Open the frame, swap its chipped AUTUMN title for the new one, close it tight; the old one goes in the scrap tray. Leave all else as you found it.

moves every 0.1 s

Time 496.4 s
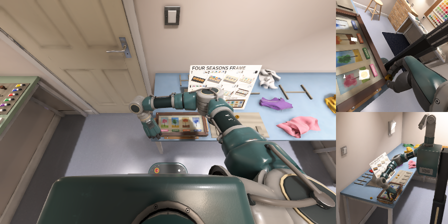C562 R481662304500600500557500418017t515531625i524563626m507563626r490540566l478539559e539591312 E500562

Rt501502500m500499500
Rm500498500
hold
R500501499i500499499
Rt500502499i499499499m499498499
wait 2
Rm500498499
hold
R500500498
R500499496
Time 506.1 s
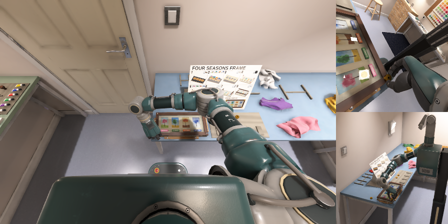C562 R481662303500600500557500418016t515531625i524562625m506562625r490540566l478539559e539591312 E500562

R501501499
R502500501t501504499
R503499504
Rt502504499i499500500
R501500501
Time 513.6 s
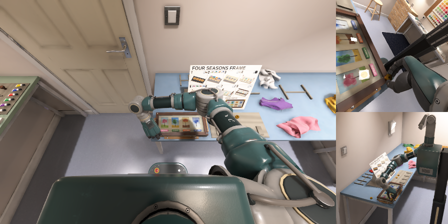C562 R481662304500600500557500418016t516531624i524563625m506562625r490540566l478539559e539591312 E500562

R503500498i500498500
hold
R501500499i499500500
Ri500501500
hold
Rt502504499
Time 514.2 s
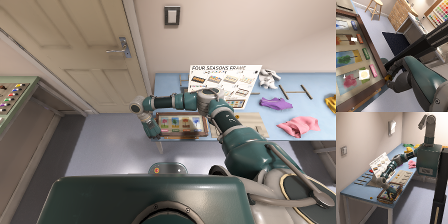C562 R482662304500600500557500418015t515531624i524562625m506562625r490540566l478539559e540591312 E500562

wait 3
R500502499m500501500
hold
R500502498
hold
Rt501504500
hold
R500501499m500499500
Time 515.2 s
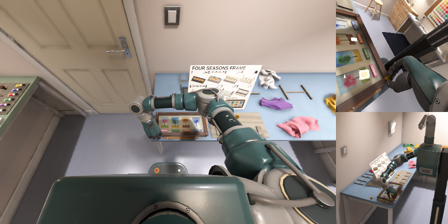C562 R481662304500600500557500418016t515531625i524562625m506563625r490540566l478539559e540591312 E500562

hold
R500501498
hold
hold
Rt501504499
hold
hold
R500500499
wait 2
Rt501503499
R500500499
hold
Rt501503499
hold
Rt501499499i500503500m500503500
Rt500494499i500507500m500507500
R500501498t500493500
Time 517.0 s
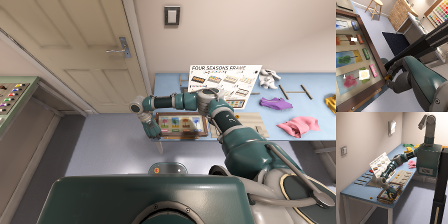C562 R482662304500600500557500418019t516531623i524565625m506565625r490540566l478539559e540591312 E500562

Rt500493500
Rt500497501
hold
hold
R499499499
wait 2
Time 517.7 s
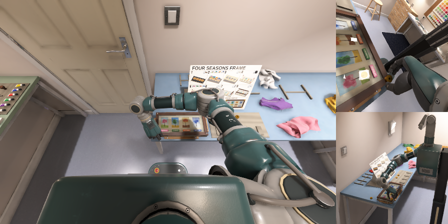C562 R482662304500600500557500418029t515525624i524569626m506569625r490540566l478539559e540591312 E500562

hold
R499502500
R498505500
R498506499
R499505499
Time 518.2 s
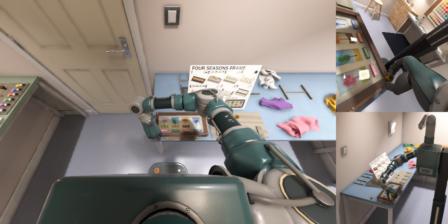C562 R481663304500600500557500418029t515525624i524569626m506569625r490540566l478539559e539592311 E500562

R500503499
hold
hold
Rt500501500i500499500
R499500499500501500500t500505500i500494500m500495500
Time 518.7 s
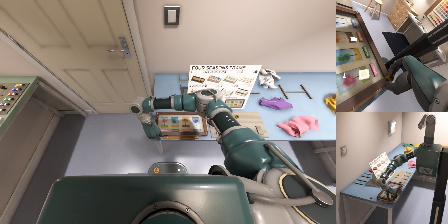C562 R481664304500600500557500418028t515525624i524568626m506569625r490540566l478539559e539592311 E500562

hold
R500500500500503500500m500495500
R500500499500508500500t500505499i499498499m500499499r500500499
R500500499500518500500t501513496i499495498m500496498r500500497l501500498
